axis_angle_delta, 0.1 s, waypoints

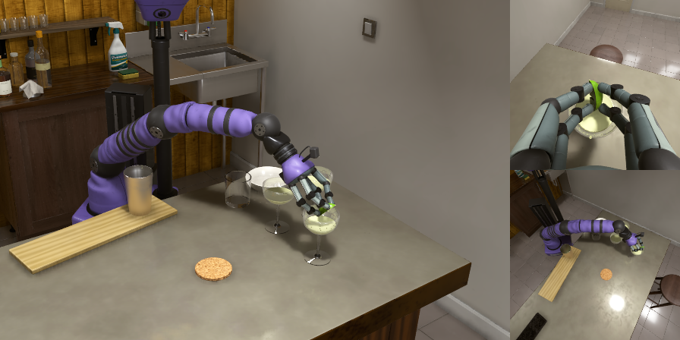R 418 720 160, 33 67 -67, 91 -41 3, 6, tips 19 -10 147, 18 12 146, -18 13 147, -18 -10 147. Camera 1901 768 994, -88 -14 -45, -17 99 3

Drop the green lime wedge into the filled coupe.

position: 0.0 0.0 0.0; rotation: -0.64 -0.59 0.49 0.6; gripper: 0.8; thumb: 0.0 -0.1 0.0; index: 0.0 0.2 0.0; middle: 0.0 0.1 0.0; ring: 0.0 -0.2 0.0
